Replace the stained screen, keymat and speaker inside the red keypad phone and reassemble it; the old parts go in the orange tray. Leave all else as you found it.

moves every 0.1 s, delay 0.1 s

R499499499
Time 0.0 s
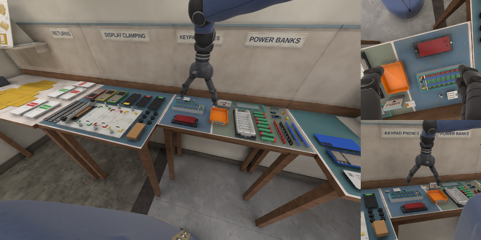C541 R526577388500600500416500554152t500408677i515590678m485590678e595467305

B500500505
B500500516
B500500532
B500500547
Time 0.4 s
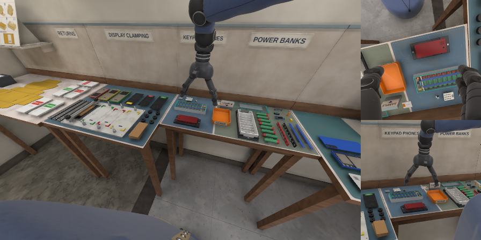C540 R526577388500600500416500554152t500408677i515590678m485590678e596468304

B500500559
B500500566
B500500571
B500500570
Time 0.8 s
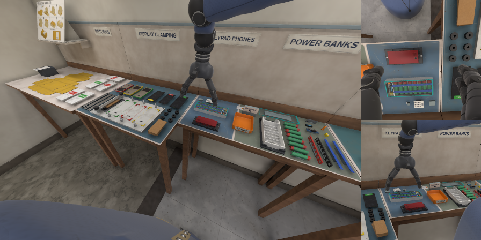C541 R526577388500600500416500554152t500408677i515590678m485590678e597468302

R499499500 B500500564
B500500555
B500500542
B500500527
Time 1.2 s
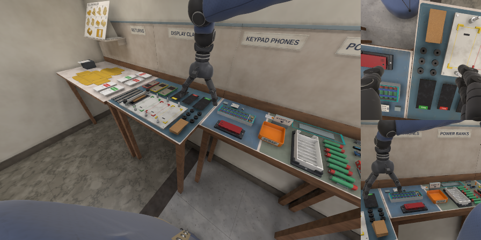C541 R526577388501600500416501554152t500408677i515590678m485590678e596467303

B500500512
hold
hold
hold
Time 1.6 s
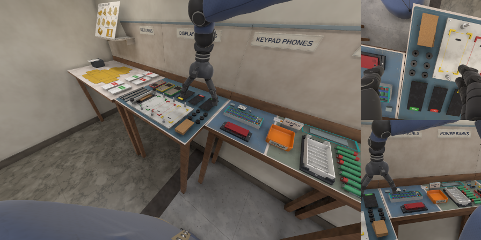C541 R526577388501600500416501554152t500408677i515590678m485590678e595467305

hold
R502499498500496500500t500505500i500495500m500495500
R506499496500492500500t500512500i500488500m500488500
R511499493500489500500
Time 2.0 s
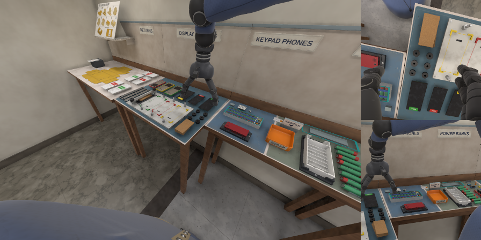C541 R527577388500600500414500550152t500411677i515587679m485587679e595467304

R515499491500486500500t500510499i500490499m500490499
R520499489500484500500t500507499i500489499m500489499
R522499488500483500500t500507500i500489500m500489500
R524499488500482500500t500506500i500488500m500488500e518492484
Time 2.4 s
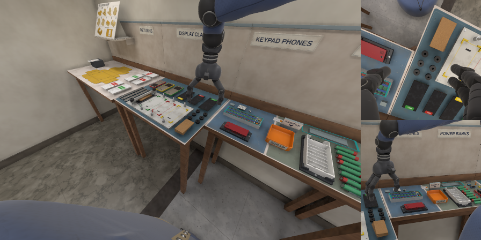C541 R534577384500600500405500531125t500424676i515572678m485572678e600465300

R524498487500481500500t500507500i500487500m500487500e517491482
R523498487500481501500t500507500i500488500m500488500e517493483
R523499488500482500500t500508500i500488500m500488500
R524499488500482500500t500508500i500488500m500488500
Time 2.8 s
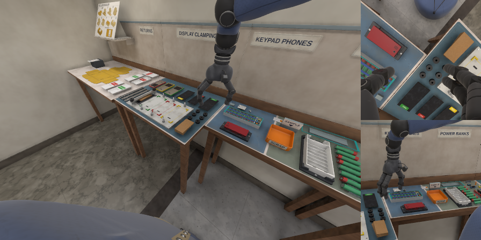C541 R545577379499600500400499503102t500433677i515557678m485557678e608461293

R524499488500482500500t500509500i500488500m500488500
R523500487500482500500t500509500i500488500m500488500
R523501487500482500500t500510500i500488500m500488500e512494484
R523501487500482500500t500510500i500488500m500488500
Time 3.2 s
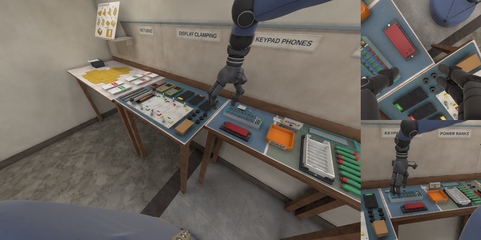C541 R555577373499600500403499476078t500443677i515543678m485543678e615459285

R523502488500481500500t500511500i500488500m500488500
R523505488500481500500t500512500i500490500m500490500
R522508489499482500500t500512500i500495500m500495500
R520511489499482500500t500512500i500496500m500496500
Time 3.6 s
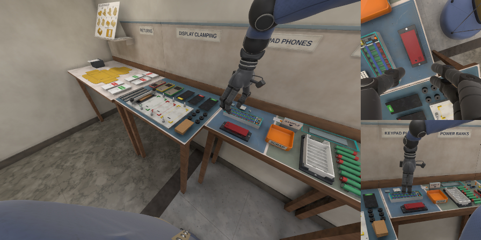C540 R566579368498600500413498450051t500457677i515530678m485530678e620457278

R518514490500482500500t500512500i500498500m500498500e508501494
R513516493500483500500t500504499i500495499m500495499e505501497
R507516495500485500500t500516495i500486496m500486496
R502512498500488499500t500504499i500497499m500497499
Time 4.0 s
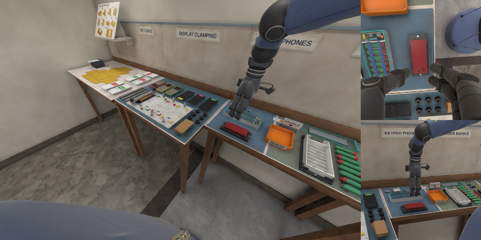C540 R572586365498600498429497430036t500468676i515526678m485526678e624457275

R501508499500491499500t500515496i500491498m500491498
R499503499500495500500t500496502i500508502m500508502
Rt500495502
R499499500t500492503
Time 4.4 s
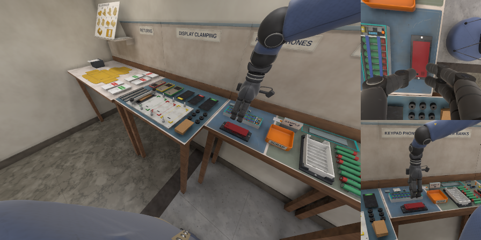C541 R573589364498600498437497422022t500477674i515522677m485522677e624458276

hold
hold
hold
R498498499
R497498499
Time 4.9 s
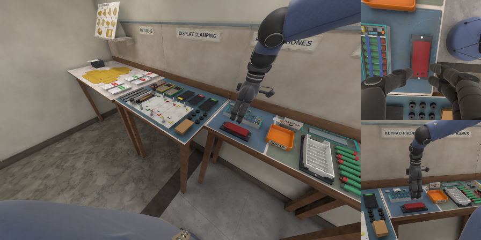C540 R573589364498600498437497422034t500471676i515527678m485527678e624458276

R497498500
hold
hold
hold
R499504499
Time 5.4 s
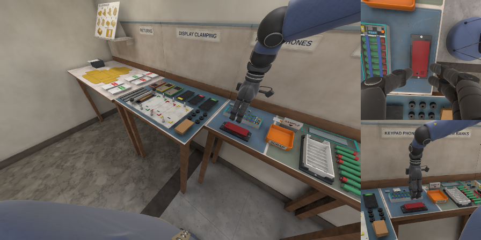C540 R573589364498600498437497422034t500471676i515527678m485527678e624458276

R500510499
R501518499
R501523499
R501520499
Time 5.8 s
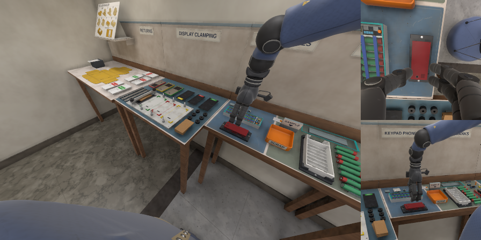C540 R573595364498600498437497422034t500471676i515527678m485527678e625460278

R500514499e502507506
R499506499
hold
hold
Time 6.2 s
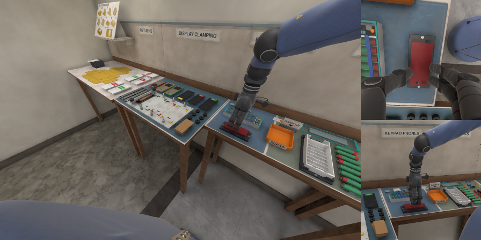C541 R574600364498600498437497422034t500471676i515527678m485527678e626463281

hold
R499504500500501500500
R499508500500502500500
R500509500
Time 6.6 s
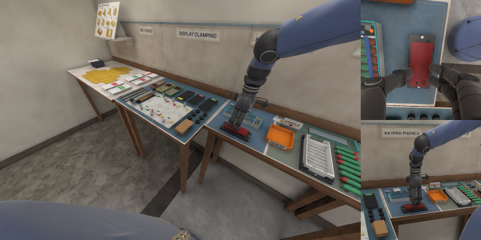C540 R574602364498600498436497423034t500471676i515527678m485527678e626463281

R499508500
hold
hold
Ri500501501
R499501500m500501501
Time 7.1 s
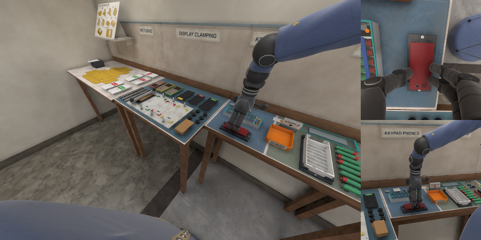C540 R574604364498600498436497423034t500471676i515527678m485527678e627465282

hold
R498501499
R498500499500499499500t500504500i500497500m500497500
Rt500507500i500494500m500498500
Rt500515495i500489497m500488497
Rt500530486i500476491m500476491
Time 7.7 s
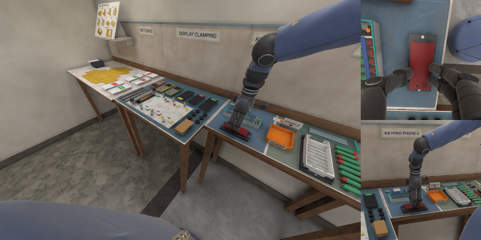C540 R574604364499600498436498423031t500473677i515527678m485527678e626465283

Rt500537479i500467486m500467486
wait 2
R499497500
R499494500
R499491500
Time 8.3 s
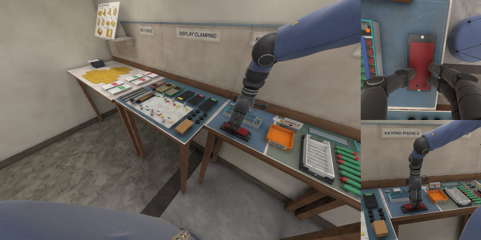C540 R574604364499600498436497423027t500477676i515526678m485526678e626465282

R498490499
R498490500
R498490501500501500500
R495493504500507500500
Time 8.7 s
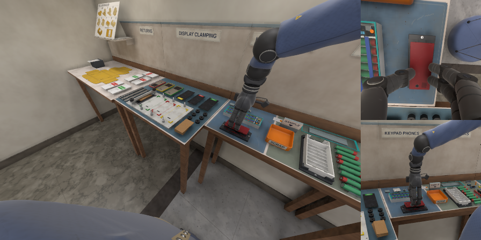C540 R574600364499600498436498423027t500477675i515526678m485526678e626463281

R491497507500515500500e498505507
R486499512500523500500e497509513
R483499516500529500500e497512517
R481500518500533500500e497515519
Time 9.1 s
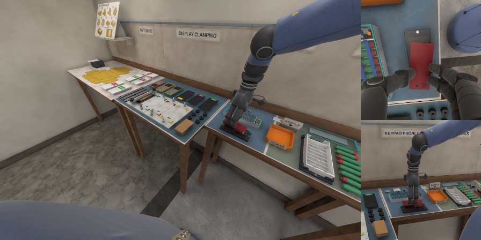C540 R571599367498600498422498437027t500477675i515526678m485526678e625464283

R479500519500536500500e496517520
R480499520500537500500e495518520
R479499520500538500500e495518521
R479502519500538500500e495520521
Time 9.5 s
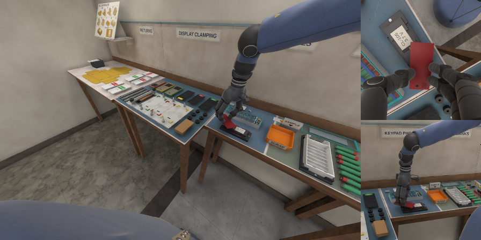C541 R563599375498600499401498484027t500477675i515526678m485526678e623471291

R480506518501538500500e494521521
R483511515501535500500e496522520
R488513511500532500500e499522518
R492514506500526500500e502520514
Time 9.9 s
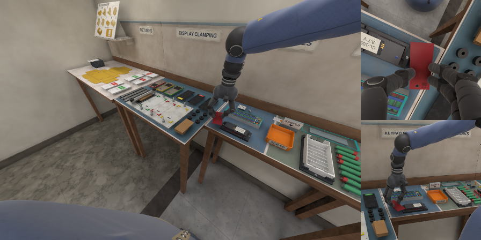C541 R555601383498600501408498538027t500477675i515526678m485526678e620478300

R496512502500519500500e504516509
R498508500501510500500e504511505
R499506500e502508503
R499504500
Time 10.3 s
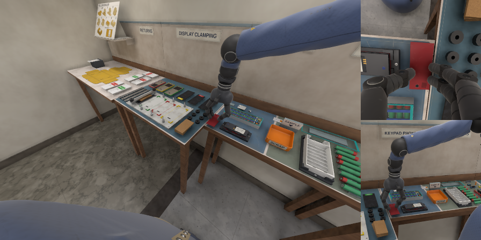C541 R553607385498600502422497563027t500477675i515526678m485526678e621485304

R499502500500500500500t500536480i500468486m500468486
Rt500528487i500475490m500475490
Rt500510496i500490496m500490496
Rt500496501i500501500m500501500
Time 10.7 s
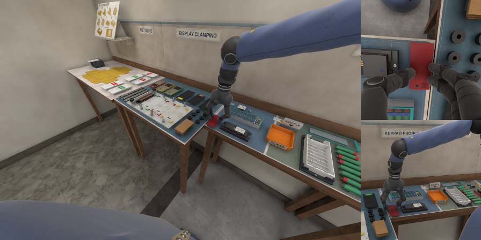C541 R554608385498600502423497563027t500477676i515526678m485526678e621486304

Rt500494501i500502500m500502500
Rt500494501i500503500
hold
Rt500499500i500501500
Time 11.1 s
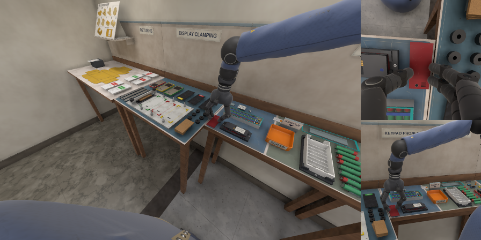C541 R554608385498600502423497563032t500472676i515527678m485527678e621486304

hold
hold
R499495499500493500500t500502500i500498500m500498500
R499491499500485500500t500509497i500493498m500493498
R502486496500477500500t500503499i500497499m500497499
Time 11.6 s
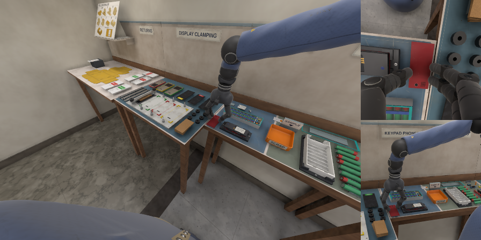C541 R554607385498600502418497558033t500472676i515527678m485527678e621485303

R505483492500471500500t500499500i500501500m500501500e497481489
R512484487500466499500t500496502i500503501e501477483
R516487482500464499500e505480481
R519493479500463500500e509483479
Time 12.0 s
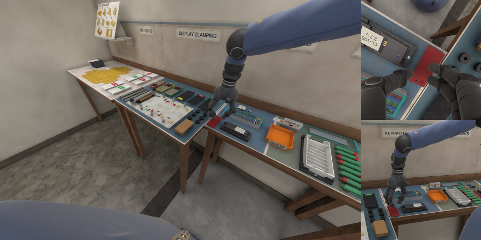C541 R557602381498600501401498517031t500473676i515526678m485526678e621477298

R521496478500462500500e509484479
R520499477500462500500e508486481
R519499478500463500500e507487482
R517500480499465499500
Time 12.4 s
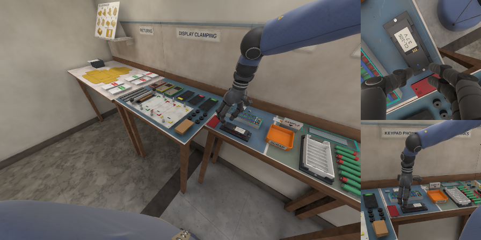C541 R566601371497600500407497462032t500472677i515526678m485526678e624470289

R515499484500468499500
R510501488500474500500
R507501492500481500500
R502501496500489499500
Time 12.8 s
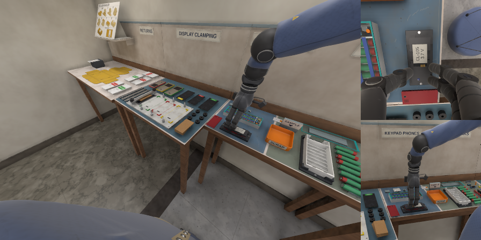C540 R572601365498600498432497427032t500472677i515526678m485526678e626465283

hold
hold
hold
R500502500e499502502
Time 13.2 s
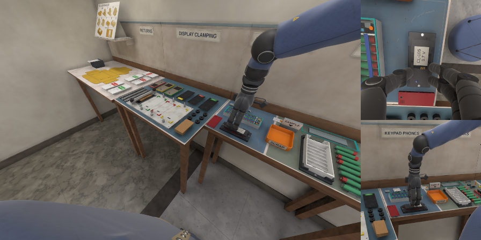C541 R573602365499600498437498423032t500472677i515526678m485526678e626464282

R500505500500501500500e500504503
R499507499e502506504
R499506499e502506505
R499504499
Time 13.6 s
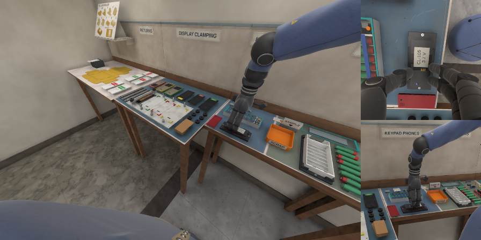C541 R573604365499600498436498423032t500472677i515526678m485526678e626465283

hold
Rt500504500i500496500m500497500
Rt500507500i500494501m500494501
Rt500516495i500489497m500489497
Rt500532486i500475491m500476491
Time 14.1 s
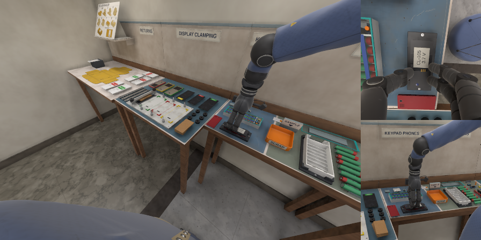C540 R573604365499600499436498423028t500475677i515525679m485524678e626465283

Rt500539478i500467485m500467485
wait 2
R499498500
R499494500
R499491500
R499488500500500500500
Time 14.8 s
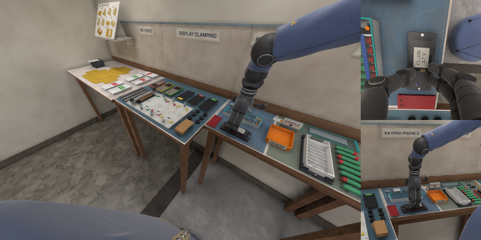C541 R573603364499600498436498423023t500478676i515524678m485524678e626465283

R499490500
R500489499
R504490492
R511491484e509494484
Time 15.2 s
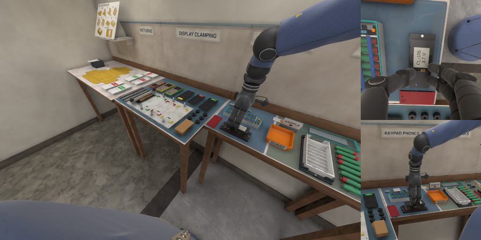C541 R573599364499600498436498423023t500478676i515524678m485524678e626463281

R520494474e516494476
R525497467e522496471
R529498462499500500500e527498466
R530499461
